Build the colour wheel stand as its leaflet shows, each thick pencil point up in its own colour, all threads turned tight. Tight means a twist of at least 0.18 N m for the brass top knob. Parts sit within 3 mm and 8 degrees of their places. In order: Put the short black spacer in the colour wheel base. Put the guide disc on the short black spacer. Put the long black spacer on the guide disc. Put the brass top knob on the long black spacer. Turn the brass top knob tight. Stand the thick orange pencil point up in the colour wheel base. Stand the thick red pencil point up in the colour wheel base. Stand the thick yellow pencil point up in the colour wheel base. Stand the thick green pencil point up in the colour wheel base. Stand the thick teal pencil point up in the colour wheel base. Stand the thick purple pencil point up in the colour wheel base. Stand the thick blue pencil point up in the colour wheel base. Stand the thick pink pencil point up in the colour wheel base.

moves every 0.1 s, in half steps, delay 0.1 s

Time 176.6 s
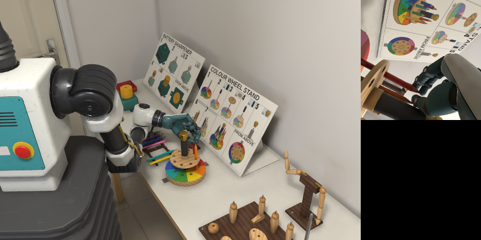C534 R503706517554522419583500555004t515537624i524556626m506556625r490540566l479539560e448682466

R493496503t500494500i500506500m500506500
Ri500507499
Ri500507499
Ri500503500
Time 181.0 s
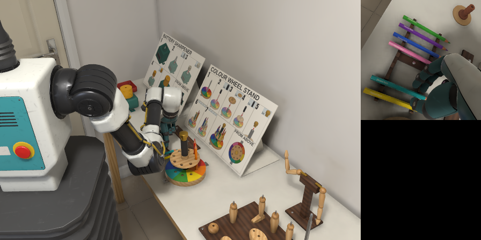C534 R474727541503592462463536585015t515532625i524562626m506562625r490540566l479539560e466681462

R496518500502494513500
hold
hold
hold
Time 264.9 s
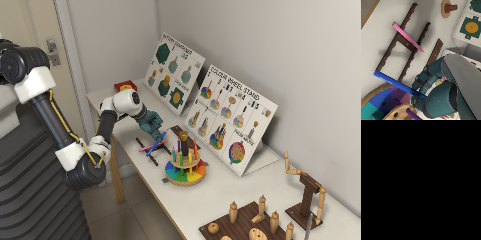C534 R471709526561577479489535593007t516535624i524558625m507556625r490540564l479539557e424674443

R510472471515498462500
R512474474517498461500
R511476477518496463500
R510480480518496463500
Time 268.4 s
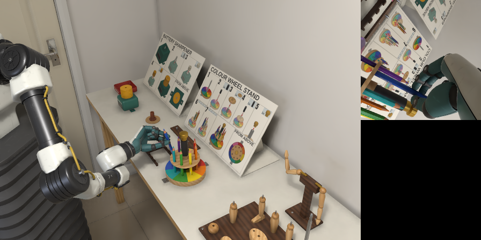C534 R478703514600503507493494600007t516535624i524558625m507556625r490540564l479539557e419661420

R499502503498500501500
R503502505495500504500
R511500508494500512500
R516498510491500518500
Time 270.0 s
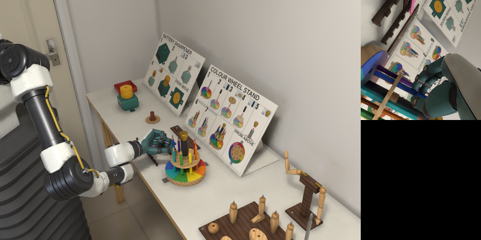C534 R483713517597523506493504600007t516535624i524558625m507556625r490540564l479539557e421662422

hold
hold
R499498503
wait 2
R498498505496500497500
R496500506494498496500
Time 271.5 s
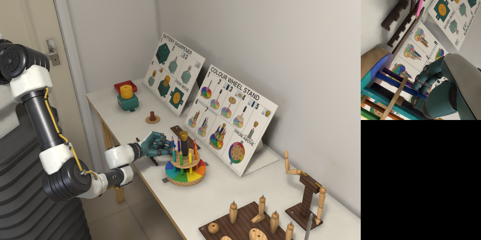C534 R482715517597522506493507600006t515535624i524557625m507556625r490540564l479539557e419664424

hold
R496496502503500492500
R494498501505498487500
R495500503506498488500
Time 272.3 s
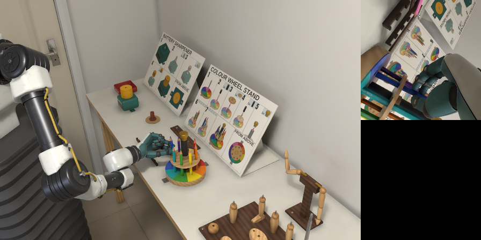C534 R482715517599514507493504600007t515535624i524557625m507557626r490540564l479539557e418665424

R478490500500500500500t500497500m500503500
R476478496501500506500i500502500m500504500
R481466493503502510500t500504500i500497501m500498500r500500502l500500502
R485458492503502512500
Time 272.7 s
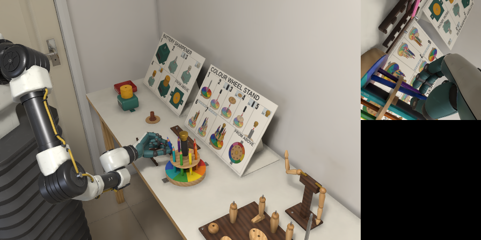C534 R478714516599515507493503600013t515532624i524561625m507560626r490540564l479539557e416665423

R488460493503502512500t500502500i500498500m500499500
R494474496t500503499m500498499r500501500
R502488504501500502500t500501500i500499500m500499500r500500501
R508496507
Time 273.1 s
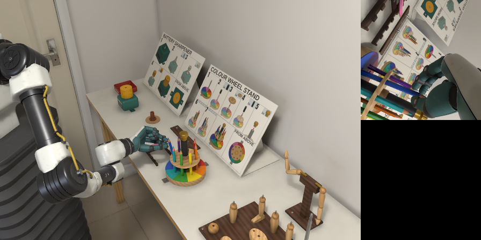C534 R476707514597522506493500600007t515536624i524558625m507558625r490540566l479539559e419659418

R511498508
R511498508
R511498508
R511496508
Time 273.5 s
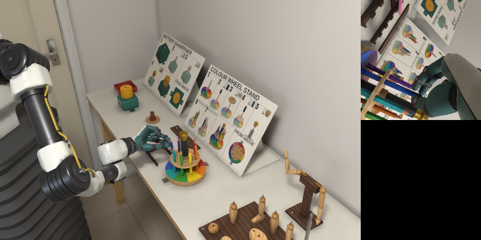C534 R478707515597522507493500600005t515537624i524557626m507557626r490540567l479539559e420659419

R511498508
hold
R502498504
hold
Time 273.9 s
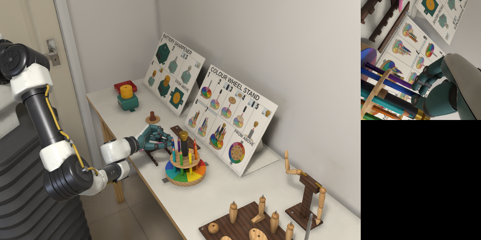C534 R480707516597522507493500600005t515537624i524557626m507557626r490540567l479539559e422659420

hold
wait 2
R502498504
R504498503
R506498504
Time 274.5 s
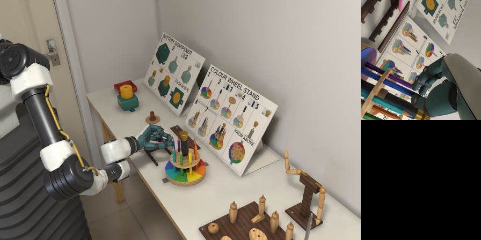C534 R481707516597522507493500600005t515537624i524557626m507557626r490540567l479539559e422659420

R504498505
R504496505
R504496505
R503496505
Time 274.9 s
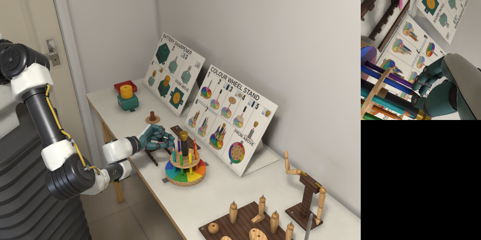C534 R482707517597522507493500600005t515537624i524557626m507557626r490540567l479539559e423659420

R495488504
R487478504
R481470502
R483472502
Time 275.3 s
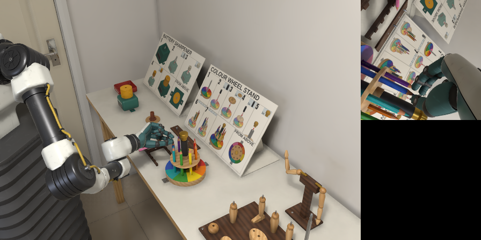C534 R481704517597522507493500600005t515537624i524557626m507557626r490540567l479539559e423658420

R487482502
R495490503
hold
hold
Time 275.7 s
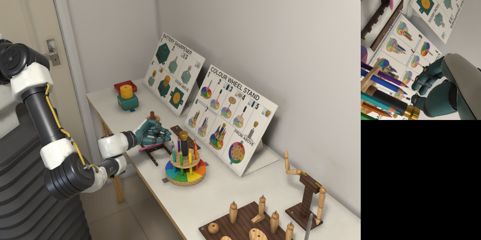C534 R479701517597522507493500600005t515537624i524557626m507557626r490540567l479539559e423657419

hold
R491496509496500506500
R485494514494500512500t500495500i500505500m500505500
R482496522492500520500
R483502528488498526500
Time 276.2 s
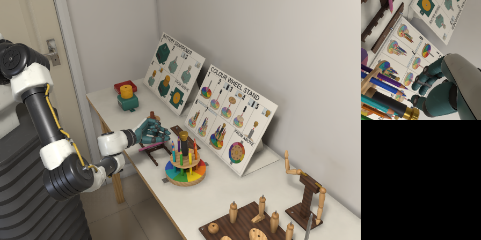C534 R478701518596526506493502600007t515536624i524558626m507558626r490540567l479539559e422658419

R484510536484498532500
R486514540483498535500
R487516542483498535500
R489518541483496535500
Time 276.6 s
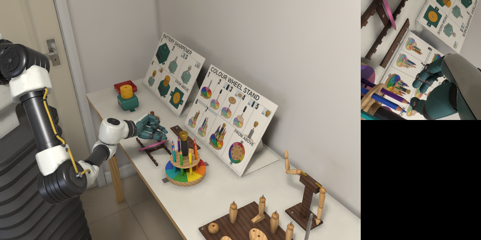C534 R475704524589545503491509599015t515532624i524562626m507562626r490540567l479539559e415666423

R488522539482496536500
R489522541482496537500
R489520541482498537500
R490520540482498537500
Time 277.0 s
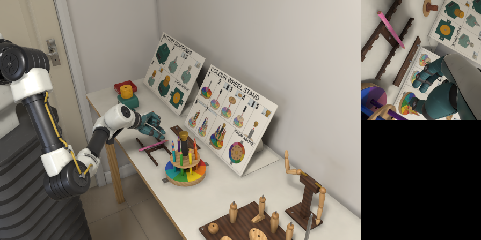C534 R472709531575566499486518597015t515532624i524562626m507562626r490540567l479539559e415674435

R489520541482498537500
R490520540484498536500
R490520540484498536500
R492520539483498535500
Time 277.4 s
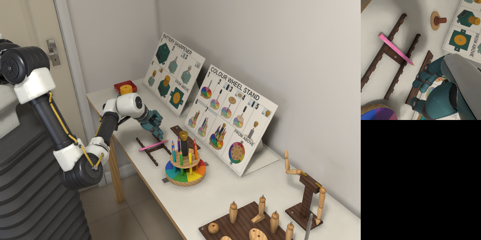C534 R470714539557582491478525594015t515532624i524562626m507562626r490540567l479539559e421678449

R491520542483498535500
R491522542484498536500
R490522540482498537500
R492522539482498536500
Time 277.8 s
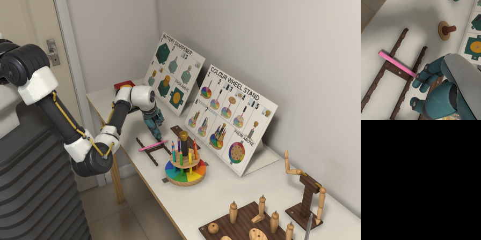C534 R467719546535592482470530591015t515532624i524562626m507562626r490540567l479539559e425680465

R492522539483498535500
R492524539485498534500
R492524535485498534500
R493526532486498531500
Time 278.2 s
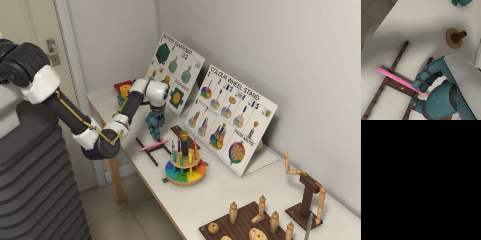C534 R465725554512595471461532586015t515532624i524562626m507562626r490540567l479539559e428679482

R495526522489498523500
R496522515494500516500
R496512506497500508500
hold
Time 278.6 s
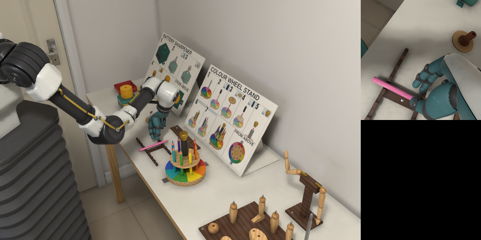C534 R464731558496593463454531583015t515532624i524562626m507562626r490540567l479539559e430675496

R496498497
hold
hold
hold
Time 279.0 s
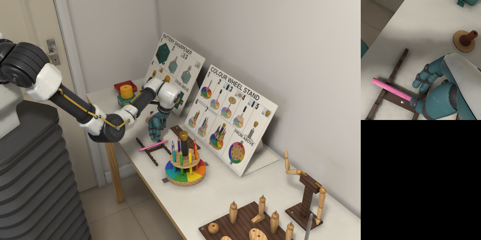C534 R464731559495593463454531583015t515532624i524562626m507562626r490540567l479539559e430675497

hold
R498496496
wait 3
R497504495
R497512490500502500500
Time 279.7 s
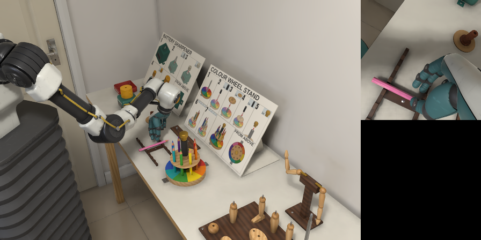C534 R464731558495593463454531583015t515532624i524562626m507562626r490540567l479539559e430675496

R498518487
R500518491
R501514493
R500510496
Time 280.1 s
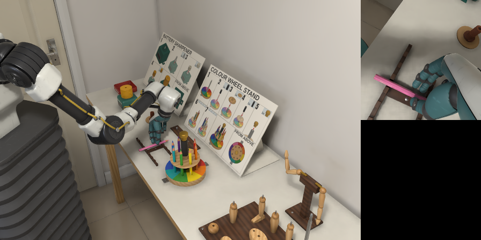C534 R464735556494593463455531584015t515532624i524562626m507562626r490540567l479539559e430676495

R499504498
hold
hold
Rt500505500i500494500m500495500
hold
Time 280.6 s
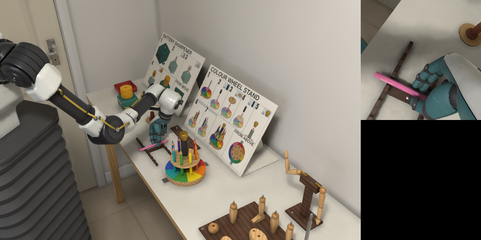C534 R464737556494593463455531584014t515532624i524562626m507561625r490540567l479539559e430676495

R497498499t500505500i500494500m500495500
Rt499500500i500495500m500495500
Rt500502499i499498499m500499499r500500499
Rt500503499r500500498l500500499
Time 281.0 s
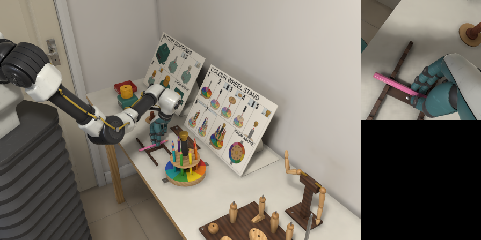C534 R464737556494593463455531584007t515535625i525556626m507556626r490540567l479539559e430676495

hold
Rr500501498l500500498
hold
hold
R500484500499502498500
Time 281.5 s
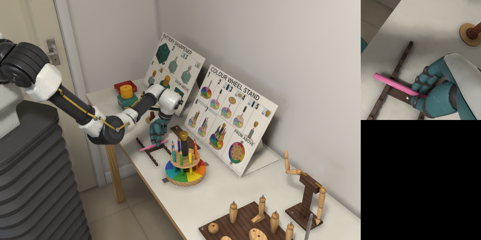C534 R464737556494593463455531584007t515535625i524556625m507557625r490541564l479539558e430676495

R500470500500502496500
R504460498499506489500
R507460497498512483500
R514458498498518477500
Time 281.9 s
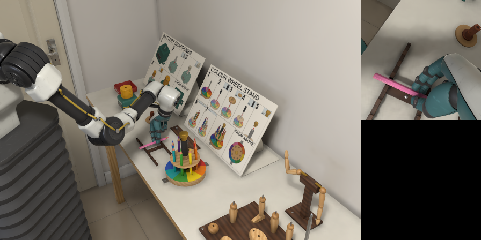C534 R465733556497593463457532584007t515535625i524556625m507557625r490541564l479539557e430676493

R516456497495522471500
R518456496494522470500
R519458498495522467500
R520462495495522467500
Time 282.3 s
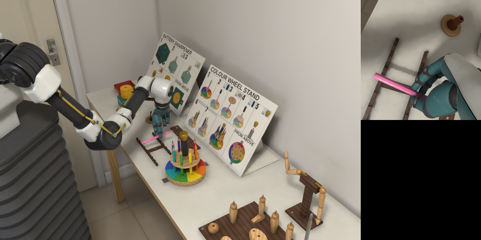C534 R469724555508591460476541588007t515535625i524556625m507557625r490541564l479539557e427678490

R518464496494522465500
R518466496493522468500
R518466496493522468500
R520466495492522466500
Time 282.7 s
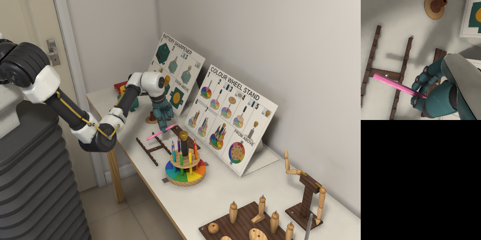C534 R474718554522586455500546589007t515535625i524556625m507557625r490541564l479539557e422680491

R519468493492522466500
R519470493492522466500
R518472491492520466500
R517474490492520466500
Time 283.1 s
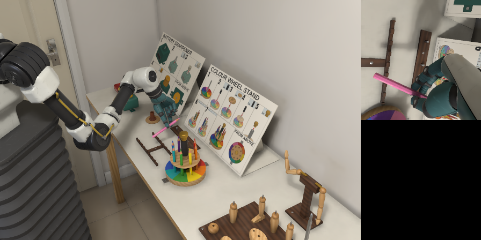C534 R479711553533578446525548584007t515535625i524556625m507557625r490541564l479539557e417682495

R517474490492520466500
R519474489490522465500
R518476487490522465500
R517478485490520465500
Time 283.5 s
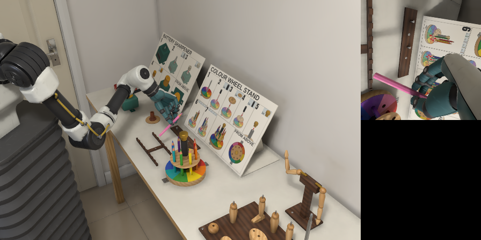C534 R483706550541566437548543577007t515535625i524556625m507557625r490541564l479539557e412682499

R516480483489520468500
R516482483489520468500
R515482481489522468500
R515484480489520468500
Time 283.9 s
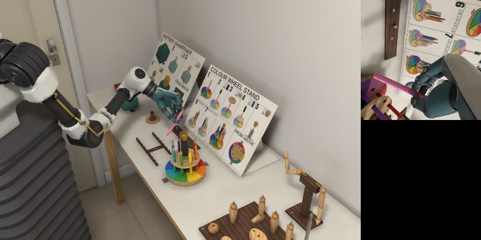C534 R487702547545551426567535565007t515535625i524556625m507557625r490541564l479539557e410682501

R516486477489520468500
R514490473486520467500
R515490471486522467500
R512492470487522469500
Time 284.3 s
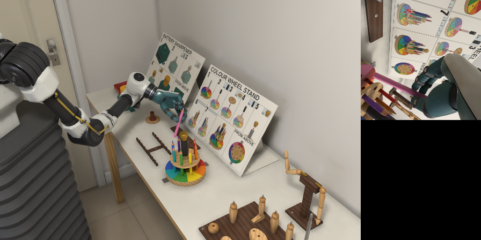C534 R490699542543534416583523552007t515535625i524556625m507557625r490541564l479539557e411681502

R514494469487522469500
R510500466485520469500
R509502464485520469500
R508504465487518473500
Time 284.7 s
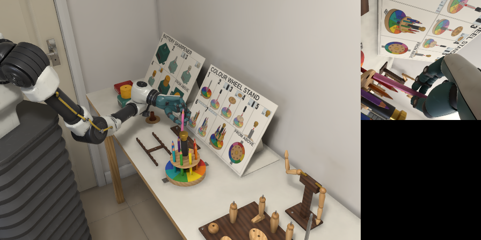C534 R493698535535517408593508537007t515535625i524556625m507557625r490541564l479539557e414680504

R506506471490516478500
R503512479492512484500
R499514485495508489500
R498508492497504495500
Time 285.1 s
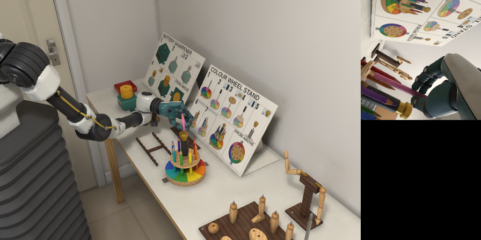C534 R495700529526505404596495526007t515535625i524556625m507557625r490541564l479539557e417678505

hold
hold
hold
R498502496501500497500
R500506496504500494500
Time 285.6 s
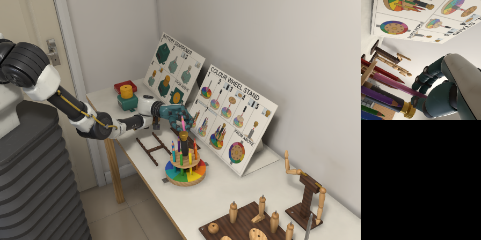C534 R495701528525503403597493524007t515535625i524556625m507557625r490541564l479539557e418678506

R501508497
R500504500
R496500502
R495498503
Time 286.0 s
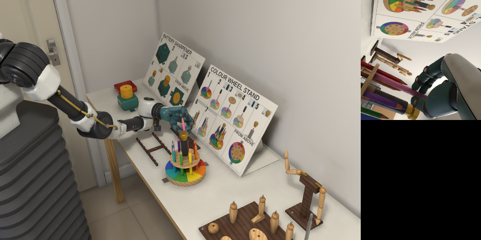C534 R495703528525504403596490524007t515535625i524556625m507557625r490541564l479539557e418677506

R495496503
R495496503
R495498504
hold
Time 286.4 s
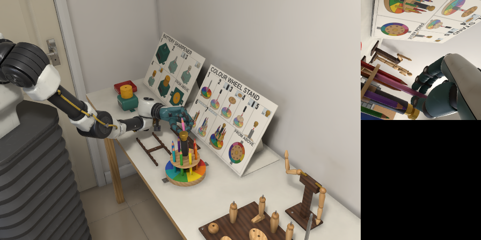C534 R495703528525504403596490524007t515535625i524556625m507557625r490541564l479539557e418677507

R497500499503500501500
R499500494504500505500
R506500488511500508500
R508496485516500510500
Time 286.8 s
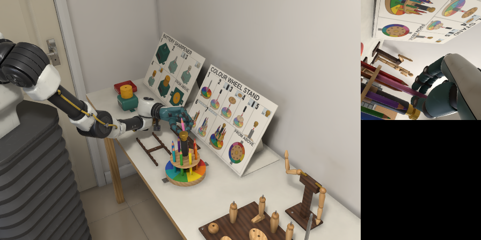C534 R494704529525506403597491524007t515535625i524557626m507557625r490541564l479539557e418677507

R509498482517500512500
R508500485517500512500
R506502488513500509500
R503504492510500506500
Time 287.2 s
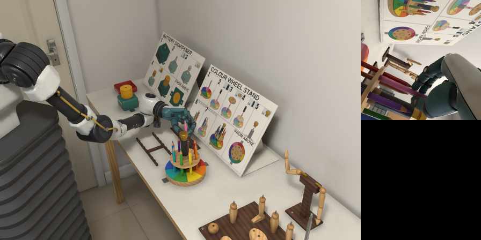C534 R497705526524518405597496523007t515535625i524556626m507557625r490541564l479539557e418679502

R500510496
R499516498
R497524499501500502500
R498526501
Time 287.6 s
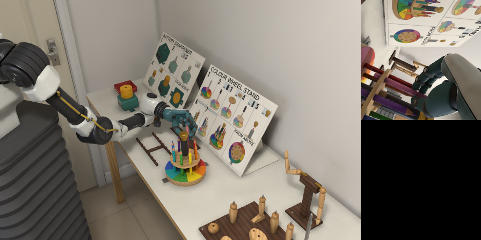C534 R497708525523523405597498523007t515535625i524556625m507557625r490541564l479539557e419679501

R497524499
R497518499
R497512499
R498506501
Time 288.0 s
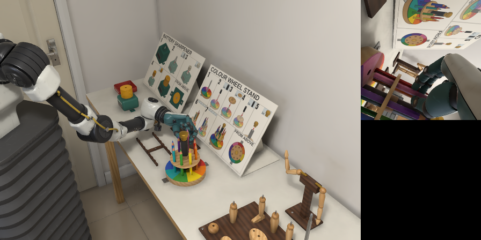C534 R497713525523523405597499523007t515535625i524556625m507557625r490541564l479539557e419679503

hold
hold
hold
R495498498
R493498499499500498500
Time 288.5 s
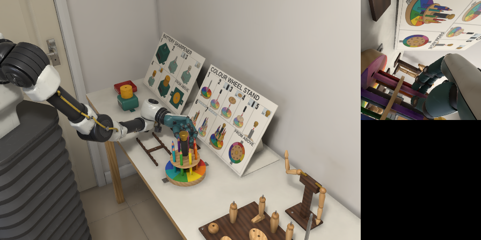C534 R497714525523524406597499523007t515535625i524556625m507557625r490541564l479539557e419678503

R493500499
R496502500
R497506499
R497506499
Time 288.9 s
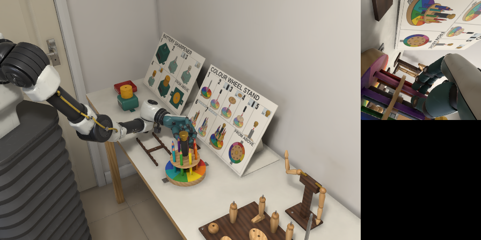C534 R497715525523523405597498523007t515535625i524557626m507557625r490541564l479539557e418678504

R497500499
R498492501
R497490499
hold
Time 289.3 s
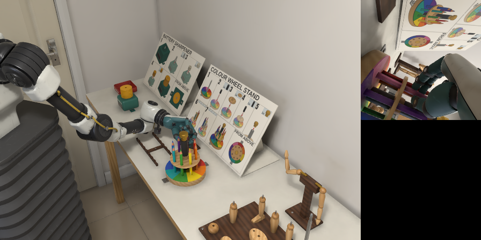C534 R497716525523523405597498523007t515535625i524557626m507557625r490541564l479539557e418678504

hold
hold
R500502500
R498506501
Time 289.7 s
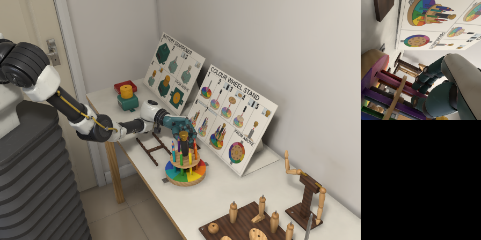C534 R497715525523523405597498523007t515535625i524557626m507557625r490541564l479539557e418678504

R497508499
R497508499i500499500
Rt500501500
Rt500499500i500501500m500501500
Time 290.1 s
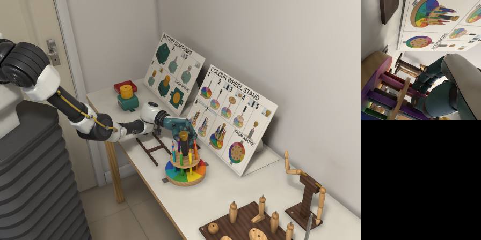C534 R497717525523523405597498523007t515535625i524557626m507557625r490541564l479539557e418678505

Rt500497500i500503500m500504500
Rt500497500
Ri500504500
Rt500499500i500502500r500500501l500500501
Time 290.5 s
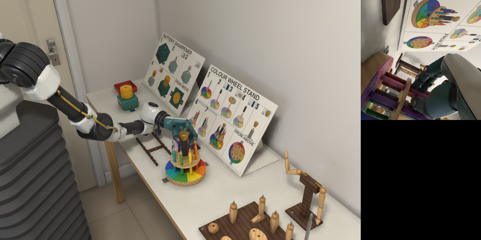C534 R497718525523523405597498523012t515533625i524559626m507560625r490541564l479539557e418678505

Rl500500502
R495494507r500500502
R493490521t500501500r500499501
R489480537t500489500i500511500m500512501
